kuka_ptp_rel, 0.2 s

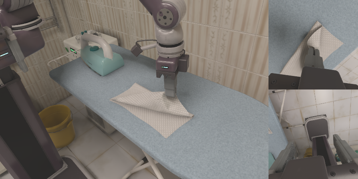R joints -37 22 -2 116 0 44 37, 347 27 1134, 0 0 -100, 0 -100 0, 94. L joints 23 55 13 71 0 42 1, 516 380 964, 0 0 -100, 41 -91 0, 2. Torso joints 822. Camera 830 1 1336, -64 50 -59, 68 73 -11

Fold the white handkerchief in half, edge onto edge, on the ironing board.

L: PTP_REL {A1 -2.02, A2 0.13, A3 -0.08, A4 -0.33, A5 -0.15, A6 0.15, A7 -4.99}
L: GRIP(4.9)
